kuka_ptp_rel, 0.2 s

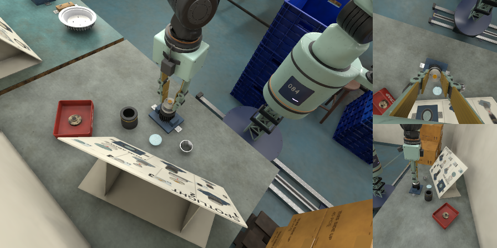R joints 25 41 108 0 31 -34, 705 -311 122, 0 0 -100, -16 99 0, 40. Torso joints 167. Base. Camera 1058 -59 678, -49 -23 -84, -66 73 19

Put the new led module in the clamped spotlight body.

PTP_REL {A1 0.01, A2 0.16, A3 0.01, A4 0.01, A5 -0.15, A6 -0.02}
GRIP(1.3)
